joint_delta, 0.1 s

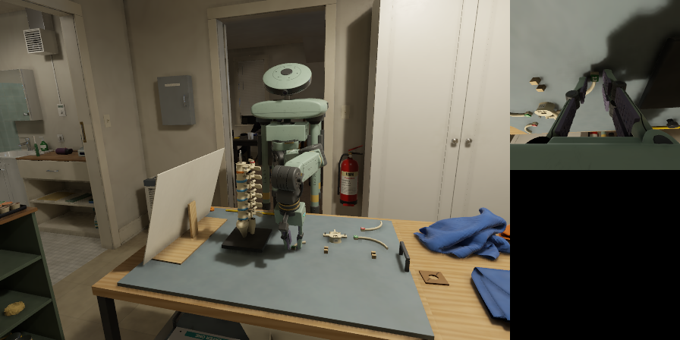R joints -33 104 103 47 69 107 -5, 825 129 896, -29 3 -96, -12 -99 0, 26. Torso joints 619. Base. Camera 1683 259 1355, -93 -27 -24, -27 96 -4

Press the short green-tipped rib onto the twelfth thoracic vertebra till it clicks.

R500500500499500501499500 B500500500
